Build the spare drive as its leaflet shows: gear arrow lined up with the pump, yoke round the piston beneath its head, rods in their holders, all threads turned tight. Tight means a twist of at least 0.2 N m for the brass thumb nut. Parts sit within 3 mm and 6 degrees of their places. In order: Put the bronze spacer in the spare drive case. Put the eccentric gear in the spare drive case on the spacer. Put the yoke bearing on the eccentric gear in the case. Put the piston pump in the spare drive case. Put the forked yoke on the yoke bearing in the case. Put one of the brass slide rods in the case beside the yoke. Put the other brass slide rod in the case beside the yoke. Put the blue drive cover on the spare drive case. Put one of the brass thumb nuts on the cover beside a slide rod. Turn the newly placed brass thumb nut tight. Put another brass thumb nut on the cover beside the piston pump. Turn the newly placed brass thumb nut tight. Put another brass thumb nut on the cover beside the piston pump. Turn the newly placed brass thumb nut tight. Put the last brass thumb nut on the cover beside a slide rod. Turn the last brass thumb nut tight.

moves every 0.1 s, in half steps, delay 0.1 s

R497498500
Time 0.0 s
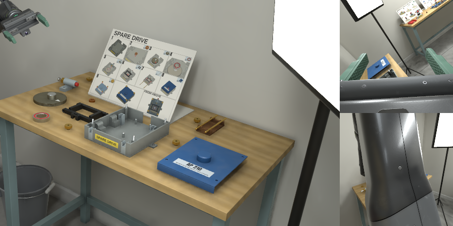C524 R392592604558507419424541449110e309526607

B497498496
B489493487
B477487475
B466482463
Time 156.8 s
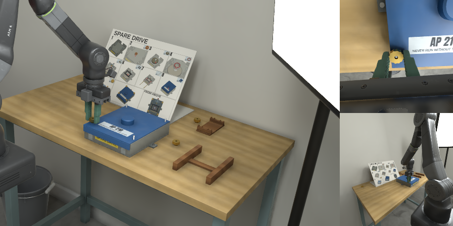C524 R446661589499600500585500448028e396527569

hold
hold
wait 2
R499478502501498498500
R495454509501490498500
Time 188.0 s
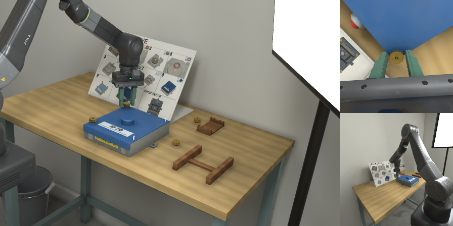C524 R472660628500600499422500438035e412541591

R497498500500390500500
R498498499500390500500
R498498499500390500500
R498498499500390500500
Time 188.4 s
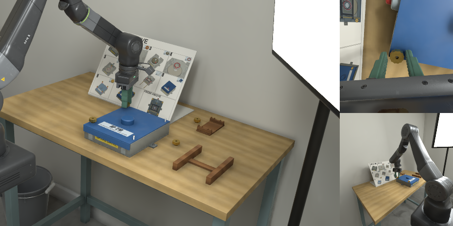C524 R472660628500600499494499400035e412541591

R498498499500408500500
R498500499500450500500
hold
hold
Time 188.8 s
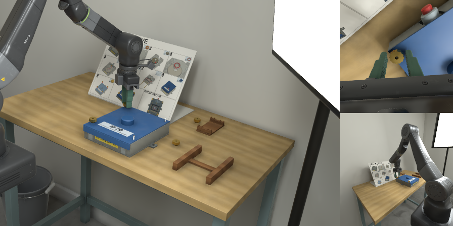C524 R472660628501600500546499411035e412541591

R498498499500500500466
hold
hold
hold
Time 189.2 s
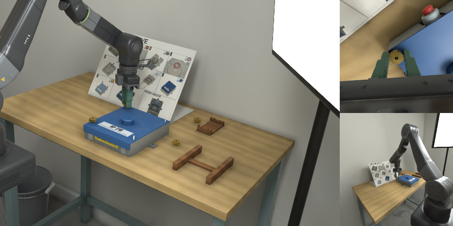C524 R472660627500600499546499411026e412541591

hold
hold
R497498500500518500500
R497498500500560500500
R497498500501596498500
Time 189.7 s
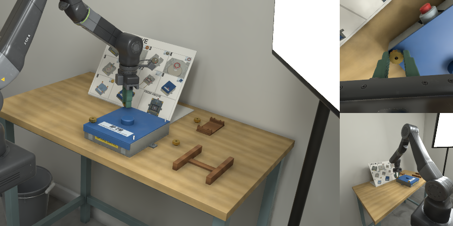C524 R472660627500600499527499404026e412541591

R497498500501610498500
R497498500500610500500
R497498500502610501500
R497498500501612498500
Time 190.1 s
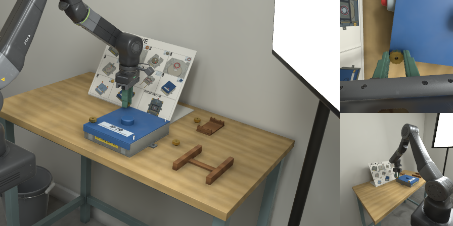C524 R472660627500600499448499415026e412541591

R497498500501612498500
R497498500501610498500
R499498502503610500500
R499498502503610500500
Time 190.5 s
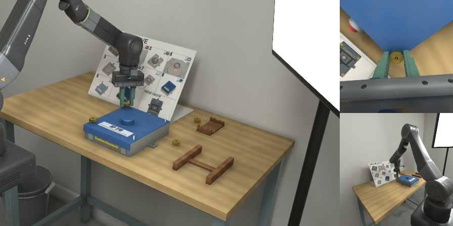C524 R472660627500600499402500482026e412541591

R499498502501610498500
R499498502501610498500
R499498502501610498500
R499498502501610498500
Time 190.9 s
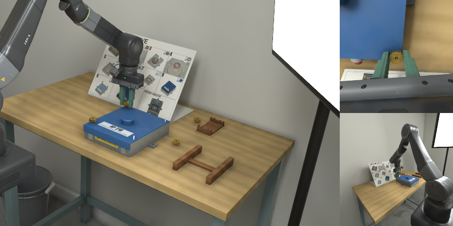C524 R472661627500600499421500561026e412541591

R499498502501610498500
R499498502500610497500
R500498500500610497500
R500498500501610498500
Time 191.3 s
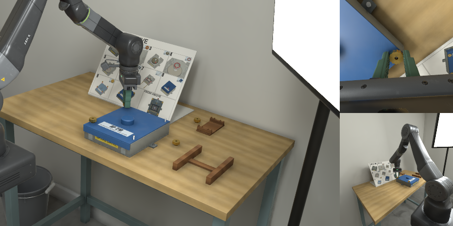C524 R472661627500600499493501600026e412541591

R500498500501610498500
R500498500501610498500
R500498500501610498500
R500498500501610498500
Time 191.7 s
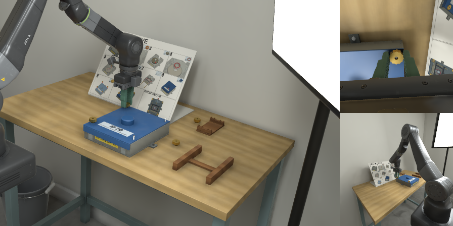C524 R472661628500600499569501572026e412541591

R500498500501610498500
R498498499500610497500
R498498499500610497500
R498498499501594498500
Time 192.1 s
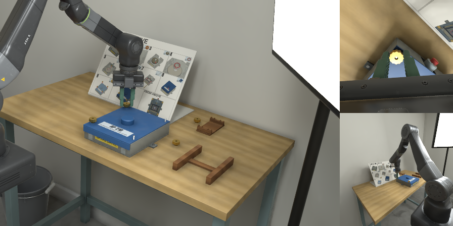C524 R472661628500600499600500497026e412541591

R498498499501550498500
R498498499501514498500
hold
hold
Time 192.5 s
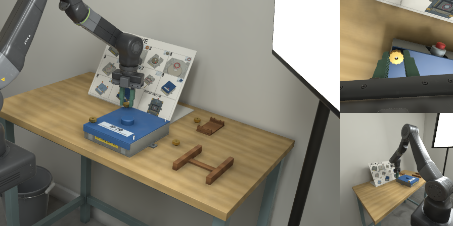C524 R472661628500600500597500475026e412541590

R498498499498500499510
R498498499498500499508
hold
R498498499501500498500
R497500500501482498500
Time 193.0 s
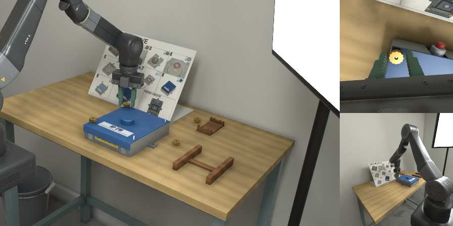C524 R472661628500600499597500475036e412541591

R498500499500440500500
R498498499499406502500
R498498499500392500500
R498498499500390500500
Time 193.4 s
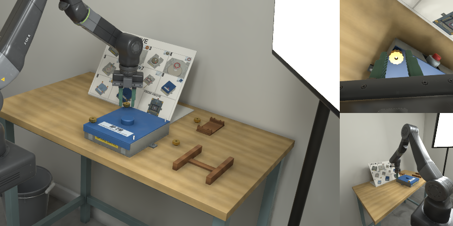C524 R472661628500600499597500525034e412541591

R498498499500390500500
R498500499500390500500
R498500499500390500500
R498498499500392500500
